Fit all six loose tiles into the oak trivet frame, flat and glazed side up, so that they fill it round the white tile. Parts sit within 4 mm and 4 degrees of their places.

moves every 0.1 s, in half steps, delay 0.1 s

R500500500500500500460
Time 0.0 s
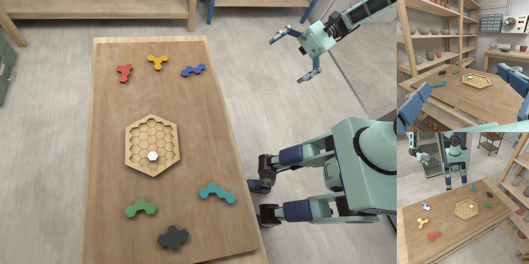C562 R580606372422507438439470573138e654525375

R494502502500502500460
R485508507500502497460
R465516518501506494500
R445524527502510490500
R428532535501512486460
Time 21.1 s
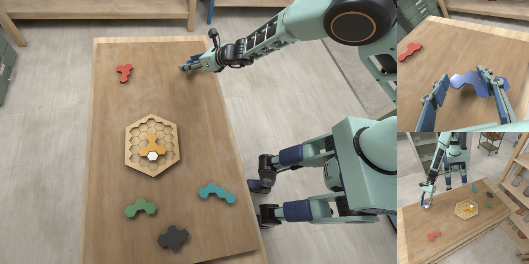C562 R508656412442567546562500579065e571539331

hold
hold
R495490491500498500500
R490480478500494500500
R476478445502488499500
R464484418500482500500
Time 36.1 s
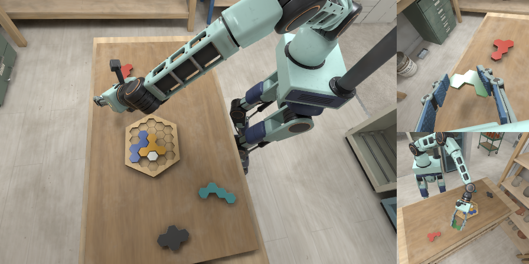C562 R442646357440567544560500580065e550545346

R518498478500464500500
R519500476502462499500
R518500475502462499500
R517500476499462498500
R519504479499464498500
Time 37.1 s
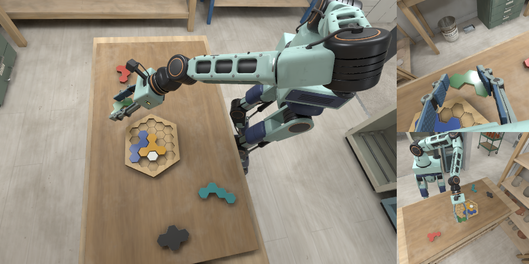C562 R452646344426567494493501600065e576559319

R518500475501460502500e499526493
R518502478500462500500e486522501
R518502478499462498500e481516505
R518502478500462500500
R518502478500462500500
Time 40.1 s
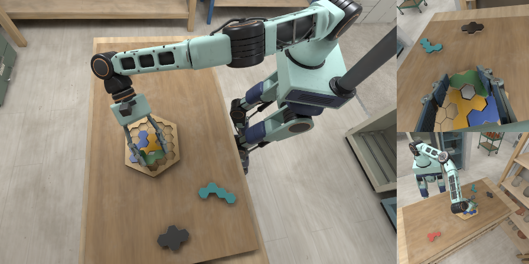C562 R483653308544566440419500441065e535579351

R503510495
R500506500
R498502501
hold
R500500500500498500500
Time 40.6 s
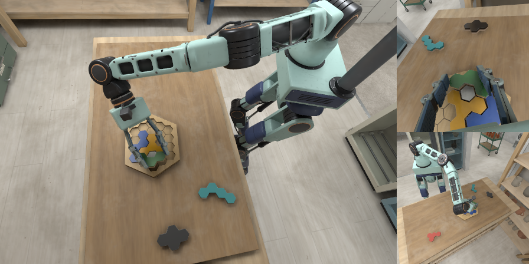C562 R483655308546566440421500439065e535580352

hold
hold
R503508497
R507516497
R506516498498498501500
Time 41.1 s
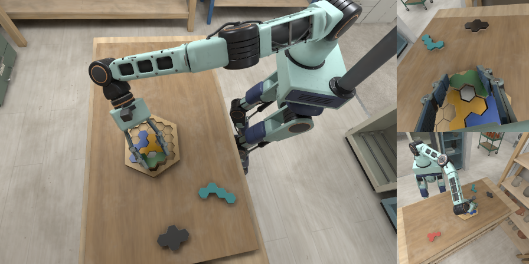C562 R484657307546566441421500439065e535581352

R502510499
R500504500500500500500
hold
R500500500
hold
hold
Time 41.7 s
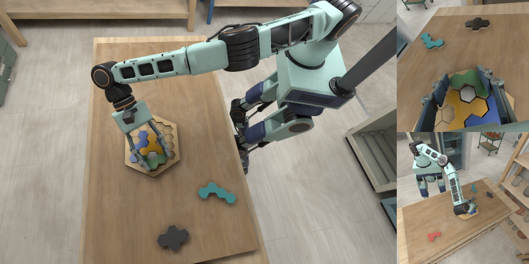C562 R484658307546566441421500438065e535582352

hold
R500502500
R500506500
R500508500
R500508500
R500508500
R500510500
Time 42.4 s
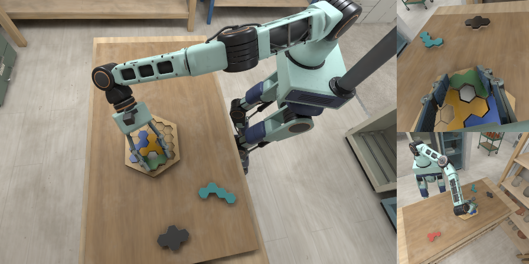C562 R485660307546566441421500438065e534584352

R500510500
R500510500
R500508500
hold
hold
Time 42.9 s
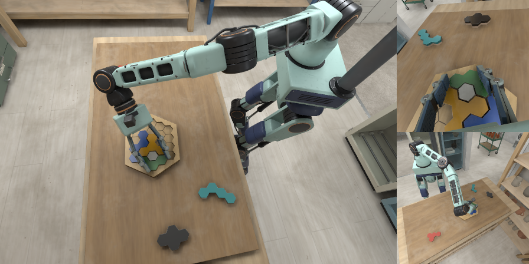C562 R484663307546566441421499438065e534585353

R500502500500500500510
R500502500500500500508
hold
hold
R501494502
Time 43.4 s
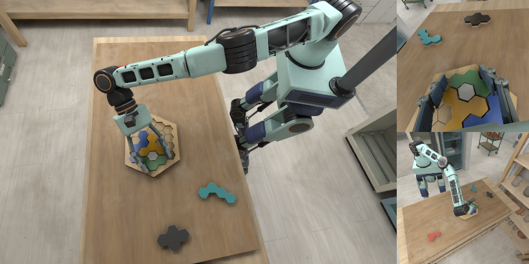C562 R484663307546566441421499438075e534585353

R501486502
R497476505500506500500
R493466516500514500500
R487466531500522500540e511454486
R484472544500530500540e513456484
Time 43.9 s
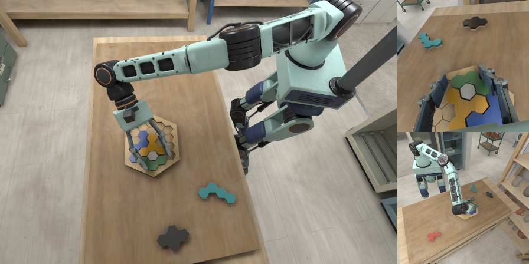C562 R483657310541566437417499444073e536577350

R481482549499534498540e511462491
R481488549499536498533
R479492550502538499500
R479492550502538499500
R481494549500536500500
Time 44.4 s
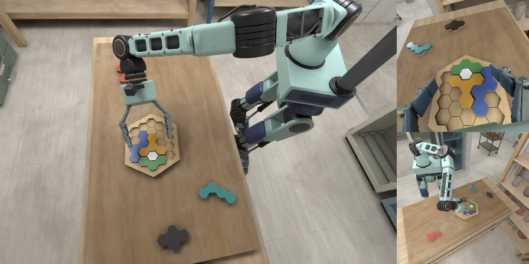C562 R478653323518565426403499476116e539566348

R479496550500536500500e507476499
R479496550502536499500e506484498
R479496550502536499500
R479498550500536500500
R480500552500538500500
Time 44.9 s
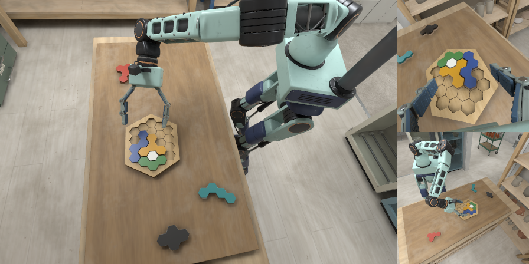C562 R472652337492565425401500511116e540560349

R479500553500538500500e506484501
R479500550500536500500e506488498
R479500550500536500500e507486497
R479500553500538500500
R480500552502538499500
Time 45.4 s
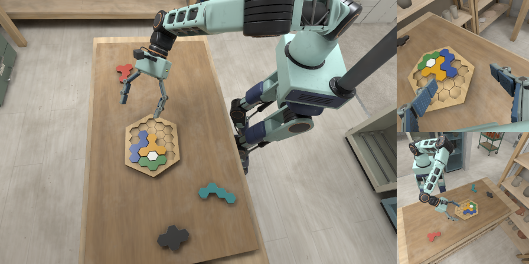C562 R466651352466565432411500545116e542555349

R480500552502538499500
R481502549500536500500e506492495
R480502552500536500500e506496492
R479502553501538502500
R480502552501538502500
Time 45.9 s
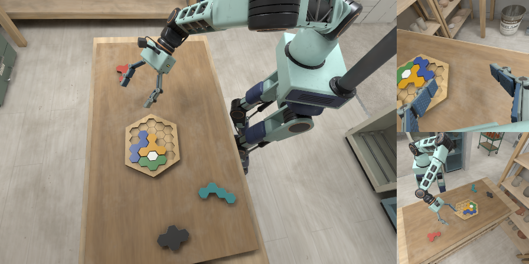C562 R460652366444565448432501573116e543552349

R480502552500538500500
R480502552500536500500e508498491
R480504555502538499500e508502488
R480504552503538500500
R480502552501538502500
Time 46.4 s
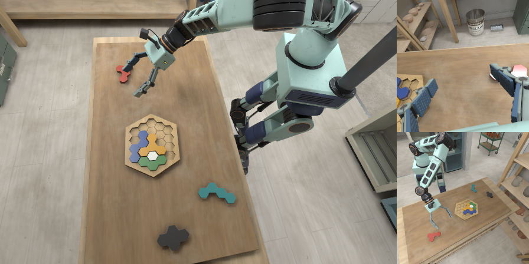C562 R455652381430565471463501593116e545551347

R480504552501538502500
R480506552500538500500
R482506554500538500500e502510493
R482506551501536502500e502514490
R484508544503532500500e501512492
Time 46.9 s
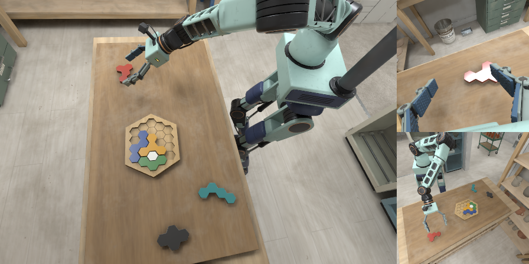C562 R449654396424565497497501600116e546553346

R488508536500526500500e499512493
R490508526500518500500e497512497
R495510517501512502500e497512497
R498508507e499510496
R500506503502502499500e500506497
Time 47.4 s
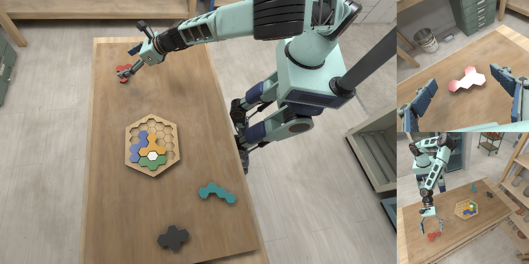C562 R447656403424564511516501599116e545555345

R498502501
R499500498500500500500
hold
R500500500
R498504501500500500495
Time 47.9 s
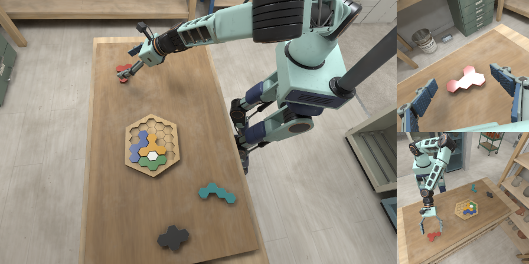C562 R446657403425565512516500599116e545556345

R494512499
R490520498500498500500
R490528498
R492532499
R494528499
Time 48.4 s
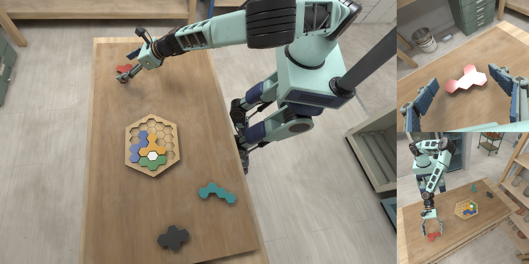C562 R444663403425565512516500599111e543561345

R499522498
R500514500
hold
hold
R500500500500500500478
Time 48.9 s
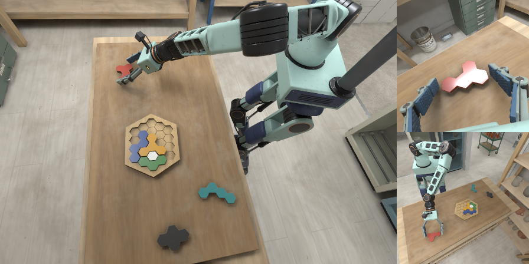C562 R444666403425565512516500599111e542564345

hold
hold
hold
hold
hold
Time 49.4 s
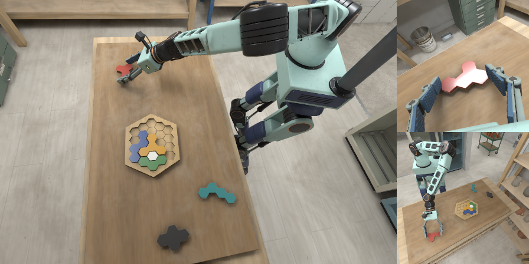C562 R444666403425565512516500599099e542564345

hold
R502494499
R502486499
R500472500
R498464501
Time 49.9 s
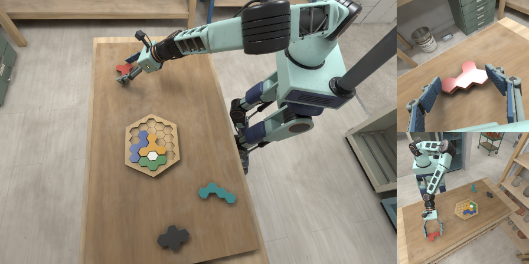C562 R444663403425565512516500599099e543561345

R500464500
R500472500
R500484500
hold
hold
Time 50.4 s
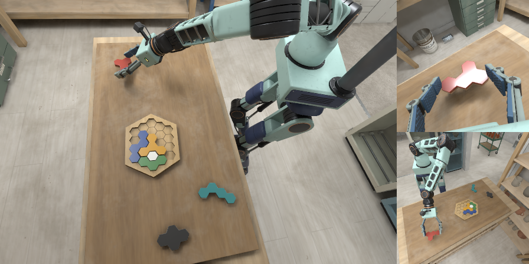C562 R444657403425565512516500599099e544555347

R505490493500498500500
R512480480
R529478450500494500500e538480464
R546482424500492500500
R555486412501492502500
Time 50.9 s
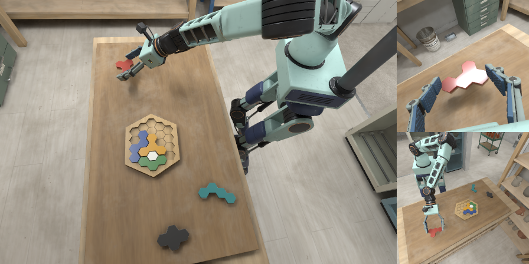C562 R450653393424565508511501599099e552551340

R555492412500492500500
R553494410500490500500e575502439
R555496409500490500500e585522431
R556498408500490500500e595534430
R553498413500492500500e596532440
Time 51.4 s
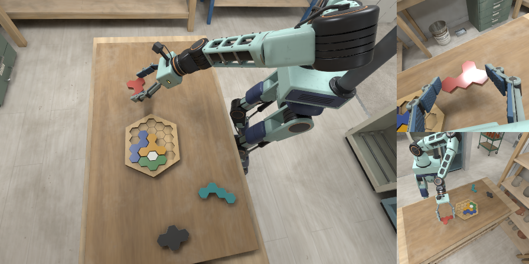C562 R465651370424565502504500600099e569551326

R553498413500490500500e596530450
R555500412500490500500e600528458
R555502409500490500500e599528466
R554502407500490500500e599528473
R555506412500492500500e596530481
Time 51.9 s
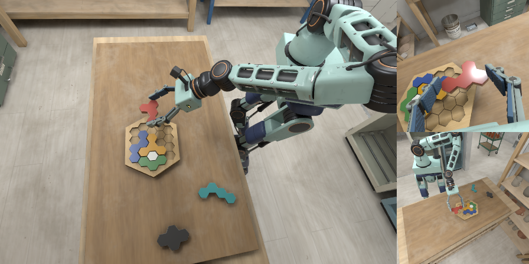C562 R482651343424565495494500600099e601560312

R555508412500490500500e589524489
R546508424500492500500e571512496
R538512438500494500500e556512499
R527516457500494500500e531514500
R517516473
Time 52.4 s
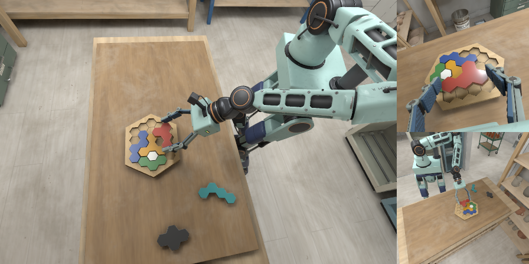C562 R493655324424565490487500599099e619565311

R507512487499498498500
R502508496
hold
hold
hold
R500508500
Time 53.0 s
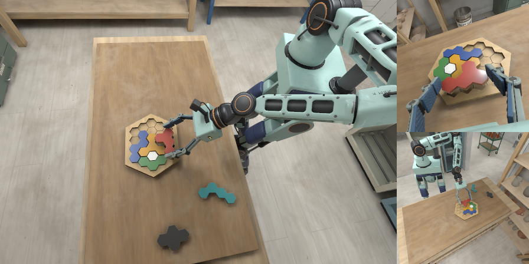C562 R494657323425565489486501599099e620566311

R502516499
R503514497
R502508496503498500500
hold
R500502500500500500500
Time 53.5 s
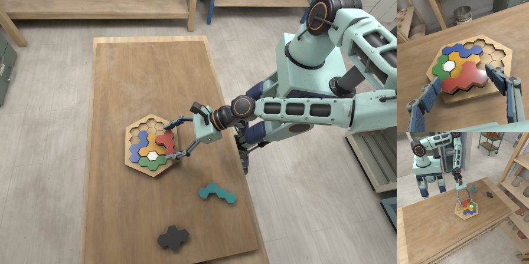C562 R495660322425565489485499599099e620569310

hold
hold
R500498500
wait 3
R500500500
R500504500498502501500
R500508500
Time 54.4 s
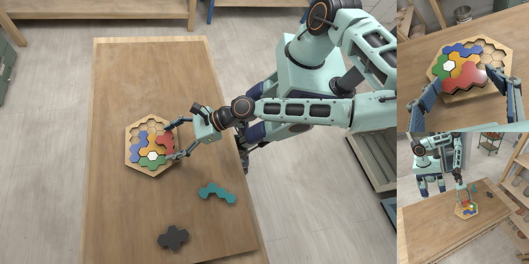C562 R495660322425565489486500599099e620570310

R500510500500500500500
R500510500
R500510500
R500510500
R500510500
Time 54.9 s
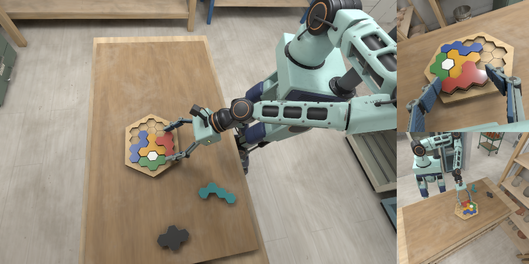C562 R495663322425565489486500599099e620573310

R501508502
hold
R502500499
hold
hold
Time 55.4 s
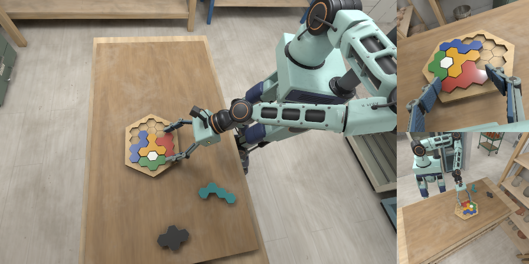C562 R495664322425565489486500599099e620574309

R500500500500500500510
R500500500500500500508
hold
hold
hold
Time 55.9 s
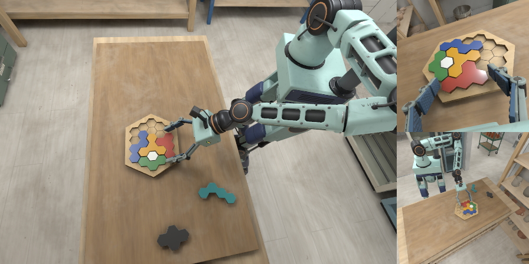C562 R495664322425565490486500599107e620574309

R500492500
R502482499500498500500
R501468489500494500500
R503458475500488500475e501454507
R506460454500478500500e495452509
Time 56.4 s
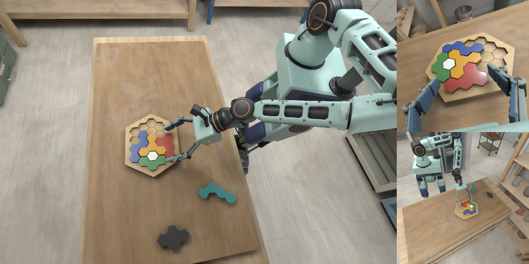C562 R495659320425565487483500599107e620567310

R509470438500468500500e499470506
R509480431500464500500
R510486430498466501500
R510490430498466501500
R511494432500464500500
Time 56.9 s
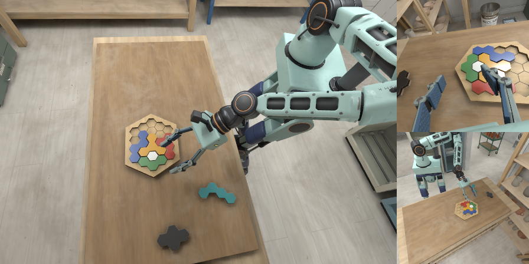C562 R498652303432565466455500589082e620563311

R510496433500464500500e482512497
R510496433497466500500e479514496
R511498432497466500500e473502499
R510500433500466500500e464496501
R511500432500464500500e466502499
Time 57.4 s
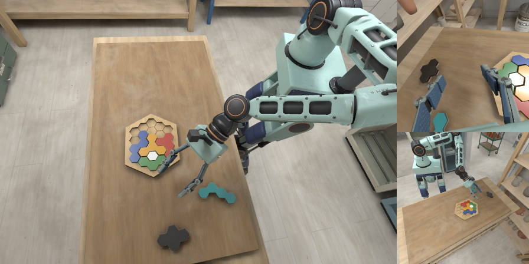C562 R500651286445565447431500572082e615565311

R510500433498464501500e468510498
R510502433497464500500e465514498
R511504434499466498500e468516498
R510506440500470500500
R510510448500474500500
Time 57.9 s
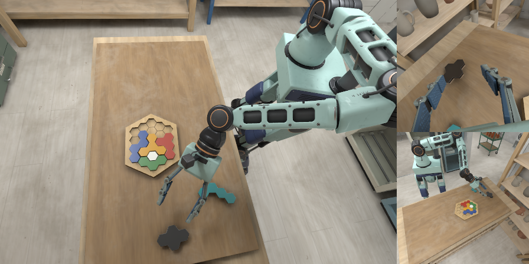C562 R504652267466564432411500545082e606567310

R507512461497480500500
R504512473497486500500
R503510487500492500500
R502506496e499512498
R500504500
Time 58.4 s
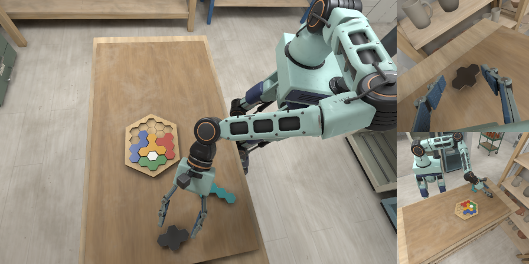C562 R505655258478564427404500529082e600571310

hold
hold
R501508494500500500495
R503518487
R501528486
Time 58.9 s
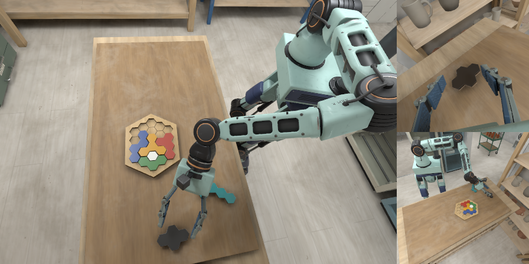C562 R505656257478564427404500529077e599573310

R500532487
R501532492e503524497
R502528493
R500518497
R500510500
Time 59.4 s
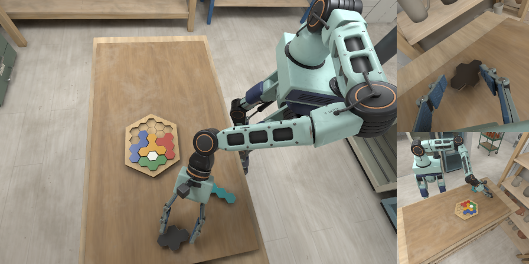C562 R506664254478564427404500529077e598578310

hold
R500500500
R500500500500502500478
hold
R500500500500500500500
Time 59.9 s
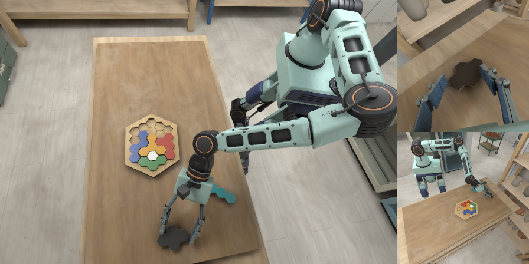C562 R506665254477564427405500530073e599578310

hold
hold
hold
R500498500
R500494500
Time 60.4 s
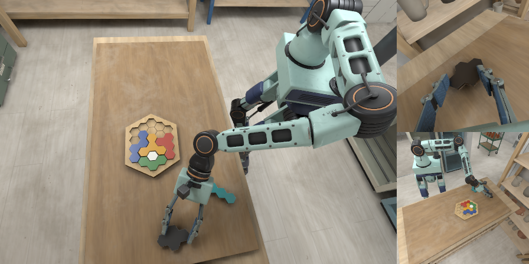C562 R506665254477564427404500530065e599578310

R500486500
R500472500
R500464500e508480501
R500464500e508482501
R500472500e508484501
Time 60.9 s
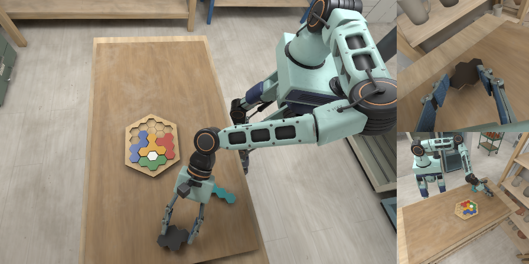C562 R506659254477564427405500530065e600574310

R500482500
hold
hold
hold
R498490507
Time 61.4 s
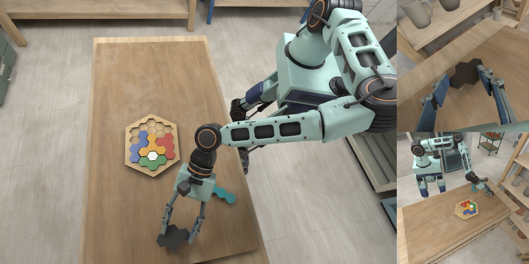C562 R506656254478564427404500530065e600572310

R496480521
R490478554e495480504
R484482585500502500500e485486504
R480486599e478490505
R480492599500502500500e469492507
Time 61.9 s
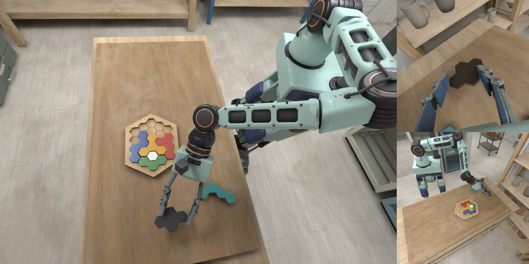C562 R503651271476564427405500531065e598569311

R481496600e461496509
R481496600499502498500e456498510
R480496602e450500512
R480498602500502500500e449506513
R480500602500502500500e447508514
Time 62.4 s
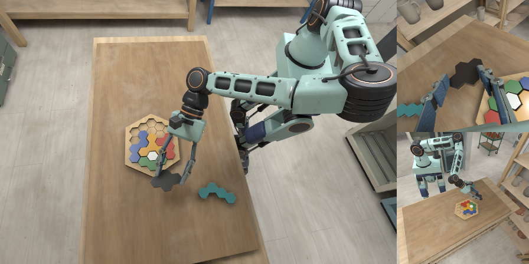C562 R497650298475564427406500533065e586568314

R481502600500504500500e441512520
R481502600e436514523
R481502598500502500500e436516526
R480504599e434518530
R480508599500502500500e428502541
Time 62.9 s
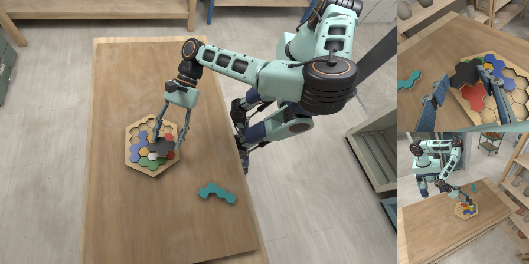C562 R491651326473564428406500535065e569572320

R484510585e431484546
R487510567500502500500e443478544
R491514546502502499500e458480537
R494516528e472492526
R499514514
